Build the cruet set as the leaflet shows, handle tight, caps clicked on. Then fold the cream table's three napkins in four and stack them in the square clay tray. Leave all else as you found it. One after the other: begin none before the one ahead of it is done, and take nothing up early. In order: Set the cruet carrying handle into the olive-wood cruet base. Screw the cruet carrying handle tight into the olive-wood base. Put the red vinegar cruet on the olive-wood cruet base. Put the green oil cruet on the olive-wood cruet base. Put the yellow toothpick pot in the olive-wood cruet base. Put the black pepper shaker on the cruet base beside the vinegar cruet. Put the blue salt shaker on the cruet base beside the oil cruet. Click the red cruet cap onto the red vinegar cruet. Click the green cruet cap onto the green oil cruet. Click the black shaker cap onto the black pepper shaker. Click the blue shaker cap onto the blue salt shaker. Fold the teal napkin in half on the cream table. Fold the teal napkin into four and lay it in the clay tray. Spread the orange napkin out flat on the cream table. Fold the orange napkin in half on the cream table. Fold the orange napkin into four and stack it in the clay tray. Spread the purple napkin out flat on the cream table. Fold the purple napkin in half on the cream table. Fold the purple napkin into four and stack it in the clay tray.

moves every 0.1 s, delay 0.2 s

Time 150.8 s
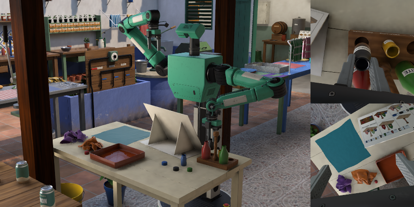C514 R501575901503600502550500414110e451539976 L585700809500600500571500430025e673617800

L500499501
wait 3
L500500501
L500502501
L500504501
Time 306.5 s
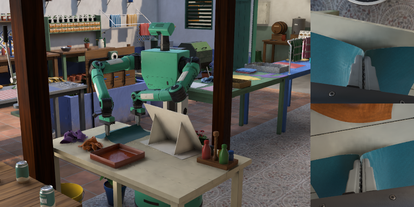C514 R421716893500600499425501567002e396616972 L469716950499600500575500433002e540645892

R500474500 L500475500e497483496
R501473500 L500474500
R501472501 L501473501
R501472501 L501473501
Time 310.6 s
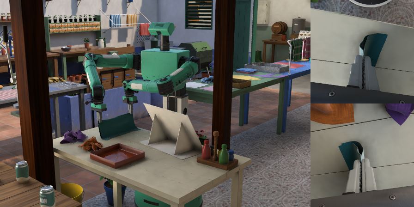C514 R406699907504600497426505567002e382604990 L455699962505600497574494434002e518635900

R486516515498500499500 L486517515499500499500
R486516515499500499500 L487517515
R486516514499500498500 L487517514498500500500e483507518
R487516514 L487517514498500499500e484506518
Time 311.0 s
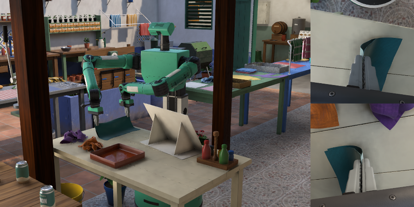C514 R399706913505600495426508567002e377608996 L448706968507600495574491434002e511640907

R488516513499500499500 L487516513
R488515513499500499500 L488515512499500499500
R489514512498500499500 L489514512
R490514511 L490513512499501499500
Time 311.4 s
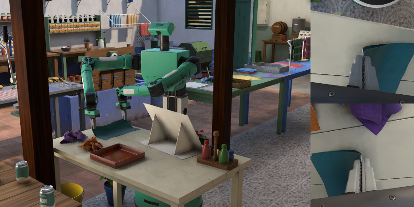C514 R394713918508600494426510566002e374612999 L443713973508599493574489434002e504643915

R491512510 L491512510
R492511509499500499500e498507505 L492511509499500500500
R493510509e498506504 L493510508e492504513
R494507507 L494508507499500500500
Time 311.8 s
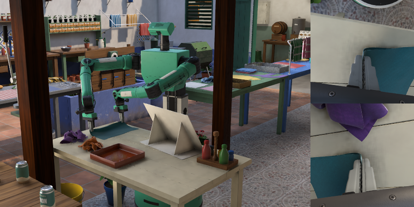C514 R388720923509599492426512566002e372615999 L437720978510599491574487434002e499646922

R497503504 L496504505
L500502502500500500500
hold
hold
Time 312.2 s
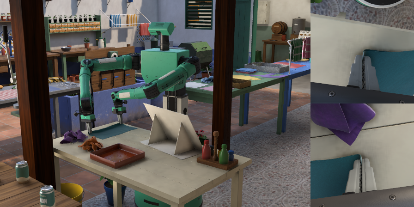C514 R385723926510599491426513566002e372617999 L434724981511599490574486434002e496648926

hold
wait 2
R502498500
hold
hold
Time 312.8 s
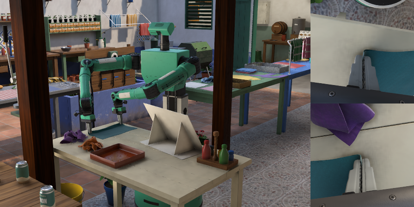C514 R385723926510599491426513566002e372617999 L434724981510599491574486434002e496648926

hold
R500498501500500500513 L500498501500500500513
R499497502500500500528 L500498502500500500528
R499497503 L499497503
R498496504 L498497503
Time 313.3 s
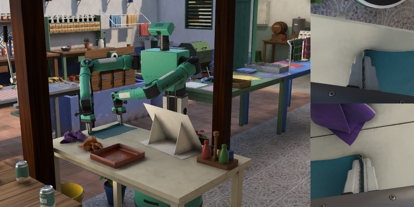C514 R385723926510599491426513566015e372617999 L434723981510599491574486434010e496648926

R497494504 L497494504
R496491505 L496491505
R496487505 L496487506
R497483505500501500503 L496484505500500500503
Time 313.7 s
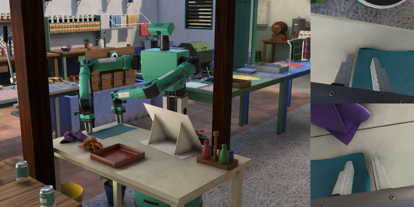C514 R384722927510599491426513566030e371616999 L433722982511599491574486434030e495647927

R498482504501503501500 L498483503501503501500
R499483502503506503504 L499483501503506503506
R501480501505509504500 L500480500505509504500
R501475502506512505503 L501476499506511505503
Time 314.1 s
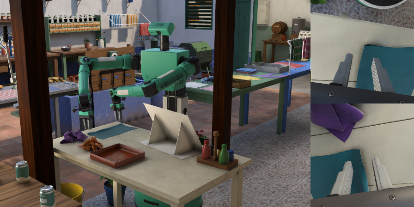C514 R382716929509599491427513568033e370613999 L431716984510599491573486433033e494645928

R502474506506514504500 L502476496506514505500
R504478509505516503500e499495505 L504478491505515504500e511488480
R505483510503517501500 L507483486503517502500e510486481
R506488510502517499503 L508487481501517501503
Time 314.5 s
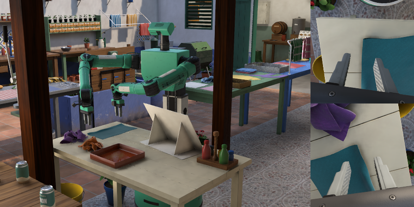C514 R382707930503600498439503579040e370606999 L431708983502600498562497421040e497642922

R507489509501517497500 L509490478500518500500
R508490510501518497500 L511491476500518500500
R507491511501518497500 L511491475500518500500
R508491512501517497500 L511491475500517500500
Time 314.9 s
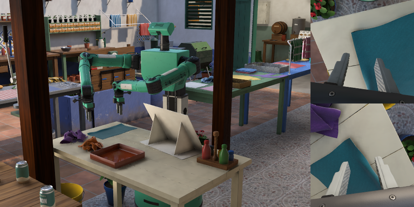C514 R384702934504600500460501592043e369605999 L433702976500600500540500408043e502636914

R509492512501517497500 L511491475500517500500
R510493511501517498503 L510492476500518500503
R510494511501518498500 L507493475500518500500
R512495511501518497500 L505495476500517500500
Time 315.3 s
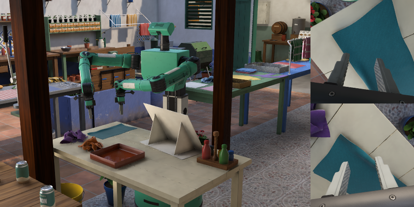C514 R386698938508600500485501599043e368603999 L438698965500600500516500401043e509633906

R514497512500517497500 L502498478501517500500
R516498513499517498500 L499500480501518501500
R518500513499518498500e499497509 L497501479501518502500
R519501512499518497500e499499509 L496501479500517502500e508497494
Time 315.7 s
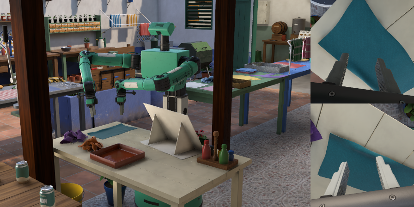C514 R391697943512599498511500599046e367603999 L439697955500600501490500401046e515630901

R520501511499517497500e498507511 L495502479500517502500e506495495
R520502512499517497500e497514514 L494503480501517502500
R519503512499518498500e498510512 L495503480501518502500
R518503511499518498500e499507509 L495503480501517502500
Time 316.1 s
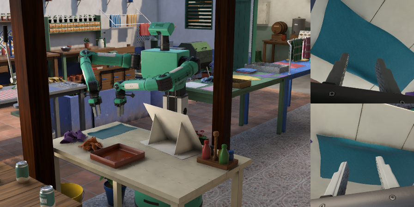C514 R398697948514599493536501593046e366603999 L437697946497600502465501406046e518629899

R518502510499516498500e499504508 L496502481501516502500
R516501509499514498500 L497501483500514502500
R513501508500511498500 L498501488500511501500
R509501506500507498500 L498501492500508501500
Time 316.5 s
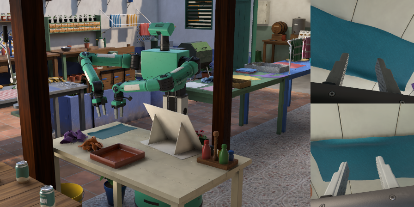C514 R405699952515598488558501582046e365606999 L435699938496600504443501418046e521629897

R505500503500504499500 L499500496
hold
L502499500500500500500
hold
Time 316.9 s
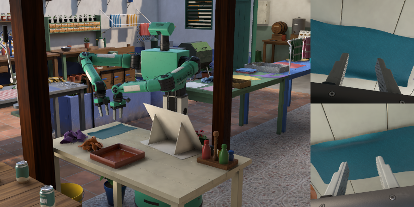C514 R409700955516598486567500574046e365607999 L434700934495600505433500426046e522629896

hold
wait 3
L502499501
hold
hold
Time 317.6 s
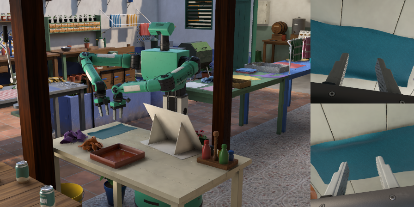C514 R409700955516598486567500574046e365607999 L434700934495600505433500426046e522629896

hold
R502505500 L502505500
R503512499 L502513500
R504520498 L502521499
R505525497500499501500 L502526498
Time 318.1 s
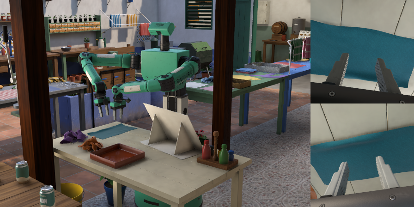C514 R409701955516598486567500574046e365607999 L434701934495600505433500426046e522629896

R505529497e501523489 L503531499e500511503
R505531498e501524490 L503532499e499516505
R503530500e502520489 L502529500
R502526500e502513489 L501527501
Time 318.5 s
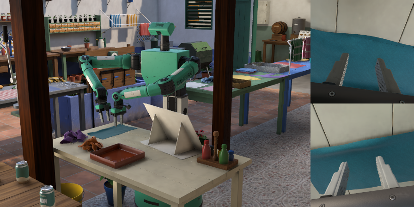C514 R410712953515598487567500575046e365613999 L435713933495600505433500426046e522635898

R501519500 L501520501
R501512500 L501513500
R501506500 L501506500
hold
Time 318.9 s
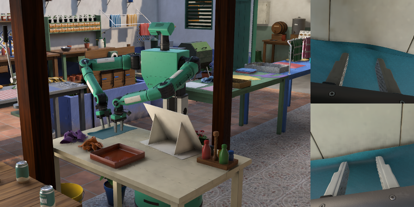C514 R411723953515598487566500575046e366619999 L435723933495600505433500426046e521641900

hold
R501498501
hold
R501500500 L502500501
R502501500 L502501501
R502502500 L501502500
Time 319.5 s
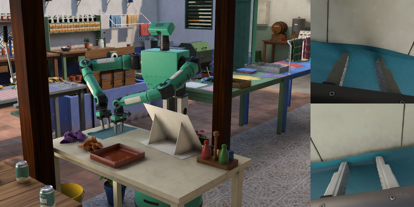C514 R411724953515598486567500575046e366620999 L434725933495600505433500426046e521642900

R502501500 L501502500
R501502500 L501502501
R502502500 L501502501
R502502500 L501502501
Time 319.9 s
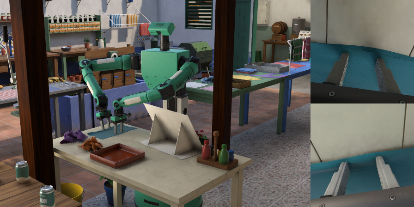C514 R411725953515598486567500575046e366621999 L435726933495600505433500425046e521643901

R502502500
R501502500
R501502500500500500490 L501502501501500500490
L501502501501500500490
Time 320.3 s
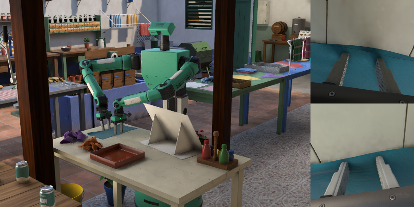C514 R411726953515598486567500575046e366621999 L434726933495600504433500425046e521643901

R501502500500500500491 L502503500500500500495
L502502500
R501502501500500500490 L502502500500500500490
hold
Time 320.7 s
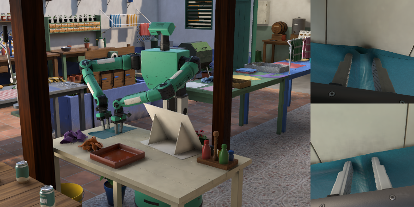C514 R411726952515598486567501575032e366621999 L434726933495600504433499425034e521643901

L502502500501500500497
hold
R502502501500500500490 L502502501500500499490
R502502501500500500490
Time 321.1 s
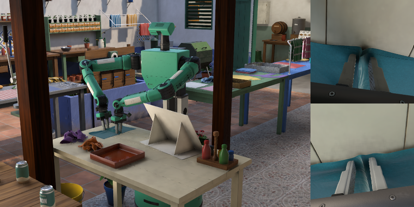C514 R411726952515598486567501575023e366621999 L434726933494600505433500425022e521643901

R501502502501500500496 L502502501500500500497
hold
R501502501501500500494 L502502500500500500494
R501502502500500500494 L502502500500500500494
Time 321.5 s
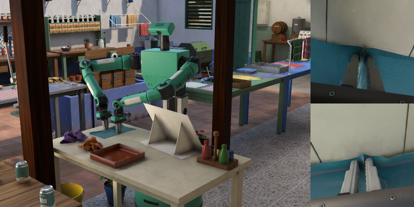C514 R411726952515598486567501575012e366621999 L434726933495600504433500425013e521643901

R501502501
hold
L502503500
hold
L502502500
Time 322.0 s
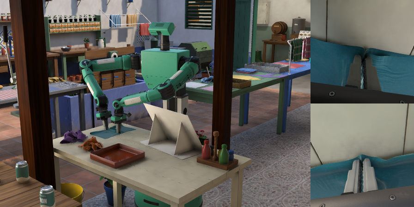C514 R411726952515598486567501575005e366621999 L434726933494600504433500425005e521643901

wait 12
L502503500
hold
L502502500
R501503501
hold
R501502501
hold
hold
hold
hold
hold
hold
L502503500
hold
L502502500
hold
hold
hold
hold
hold
hold
L502503500
hold
R501503501 L502502500
hold
R501502501
hold
hold
L502503500
hold
L502502500
hold
hold
hold
hold
R501501501 L502501500
R501499501 L502499500
R501497501 L501497500
R501495501 L501495500500500500495
R501491501 L502491500
R502488501 L502488500
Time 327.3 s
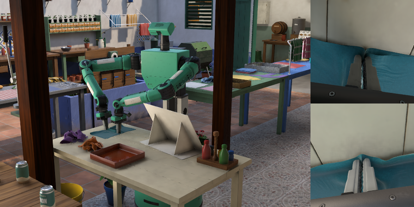C514 R411726952515598486567500575004e366621999 L434725933495600504433500425005e521643901

R502486501 L501486500
R501485500500500500495 L501485501
R500483500 L501483501
R501483500 L501483500
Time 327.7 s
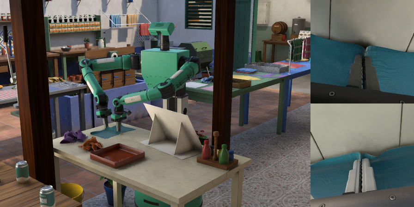C514 R411721953515598486567501575002e366620999 L435721933495600504433500425003e522641900

R502489500 L501489500
R501495500
hold
hold
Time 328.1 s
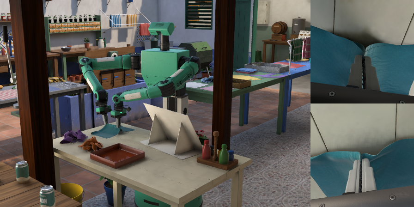C514 R411715953515598486567500575002e365617999 L434715933495600504433500425003e522638898

hold
hold
R502494501 L502493501
R502487501 L502486500
R501478500e499489503 L501478500
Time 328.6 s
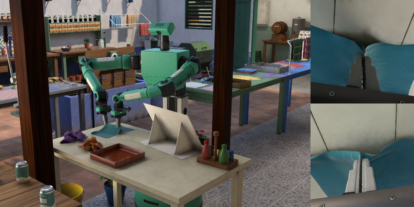C514 R411715953515598486566500575002e365617999 L434715933495600505433500425003e522638898

R501473500 L501474500e498486497
R501469500 L501470500e500482496
R502468500 L501467500e498480497
R501468500 L501467500
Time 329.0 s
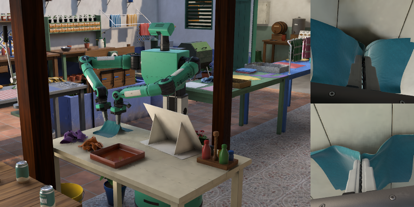C514 R411708953515598486567501575002e365613999 L434708933495600504433500426003e522634897

R501467500 L501467500
R501467500 L502468500
R502468500 L502468500
R502468500 L501468501
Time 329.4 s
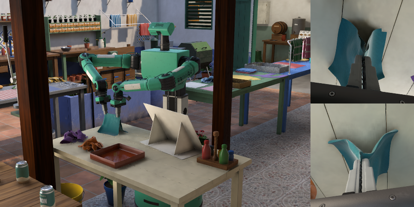C514 R411694953515598486566501575002e365608999 L434694933495600505433500425003e523626895

R501467501 L501467500
R501467500 L501467500
R502468500e501486503 L501468500e497482499
R502470500 L501471501e498482500
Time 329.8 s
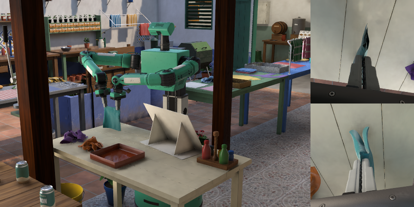C514 R411681953515598486567501575002e365604999 L434681933494600505433500425003e523620894

R501473500 L501473500
R501479500 L502479500
R501485500 L501485500
R502493501
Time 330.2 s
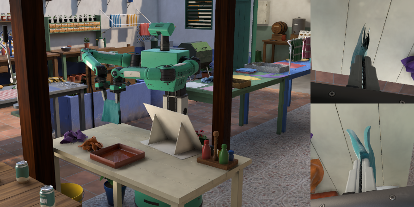C514 R411669953515598486566500575002e365599999 L434669933495600505433500426003e523613894

hold
hold
L502499501
hold
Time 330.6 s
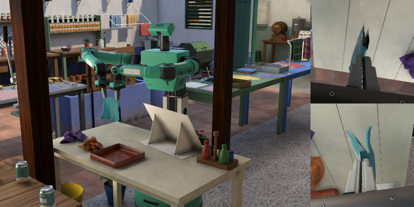C514 R411665953515598486566500575002e365598999 L434665933495600505433500425003e523611894

hold
hold
hold
hold
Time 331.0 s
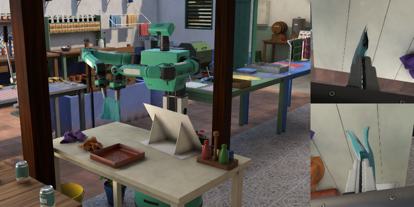C514 R411665953515598486566500575002e365598999 L434665933495600505433500426003e523611894

hold
hold
hold
hold
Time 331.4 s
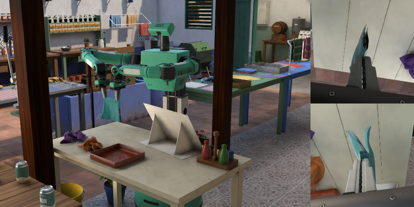C514 R411665953515598486566500575002e365598999 L434665933495600505433500426003e523611894

hold
hold
hold
hold
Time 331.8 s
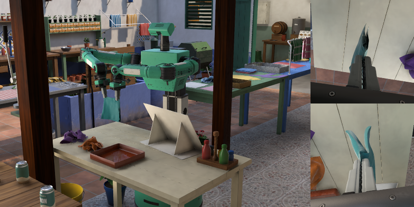C514 R411665953515598486566500575002e365598999 L434665933495600505433500426003e523611894

B502503499
B507510496
R502499499 L502499499 B514519493
B520528490
